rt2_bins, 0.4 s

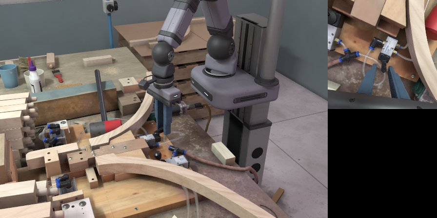R 359 165 882, 0 -1 -100, 27 -96 0, 32. Camera 728 1140 1530, -31 -82 -48, -93 36 0

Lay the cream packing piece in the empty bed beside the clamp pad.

0 113 146 159 114 131 162 166
